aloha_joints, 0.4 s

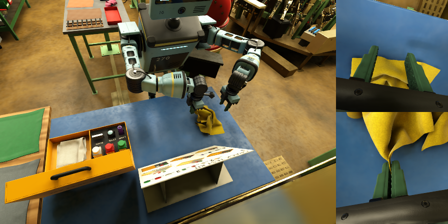R joints 119 11 -90 85 -91 90 -15, 515 0 53, 1 0 -100, 100 -1 1, 2. L joints 125 37 -95 93 94 -88 -34, 548 191 74, 0 1 -100, 100 -1 0, 43. Torso joints 383. Base. Camera 1009 -371 812, -56 24 -80, 33 94 6
[2.175, 0.644, -1.660, 1.625, 1.648, -1.543, -0.601, 0.39, 2.072, 0.194, -1.576, 1.490, -1.580, 1.567, -0.267, 0.02, 0.383, 0.000, 0.000, 0.000]

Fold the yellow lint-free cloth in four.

[2.168, 0.630, -1.657, 1.667, 1.642, -1.538, -0.546, 0.35, 2.050, 0.239, -1.548, 1.526, -1.578, 1.518, -0.277, 0.05, 0.383, 0.000, 0.000, 0.000]
